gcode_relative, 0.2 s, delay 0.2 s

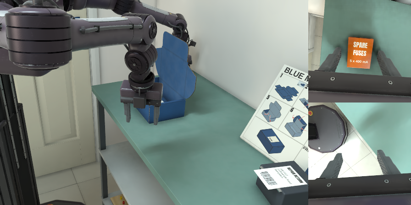R 420 -118 1013, 0 20 -98, 100 -3 0, 70. L 548 605 868, 16 13 -98, 63 -78 0, 73. Base. Camera 507 -881 1470, -6 88 -46, 100 9 4

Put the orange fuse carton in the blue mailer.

T2 G91 G1 X-0.6 Y0.4 Z-0.5 A0.0 B0.0 C-0.2 S31.4
